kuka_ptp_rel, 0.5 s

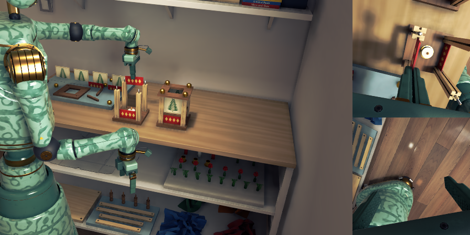R joints 6 -2 11 99 136 122 126, 370 -297 722, 0 0 -100, 0 -100 0, 110. L joints 84 28 -76 76 113 -112 44, 573 167 981, 5 -4 -100, -63 -78 0, 1. Torso joints 348. Base. Camera -17 -1366 1625, 43 77 -47, 89 -46 6

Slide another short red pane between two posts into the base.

L: PTP_REL {A1 -4.53, A2 -3.50, A3 -0.76, A4 -6.65, A5 -5.16, A6 3.62, A7 -4.79}
L: GRIP(0.0)
